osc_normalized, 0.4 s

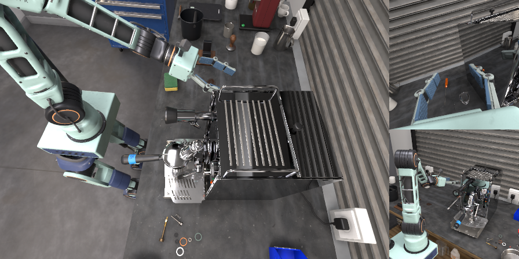R 547 110 300, 94 -15 -31, -16 -99 1, 88. Camera 462 -313 779, -1 45 -89, 100 8 3

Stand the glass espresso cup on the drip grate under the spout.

[0.012, 0.002, -0.015, -0.004, -0.002, 0.024, -0.28]
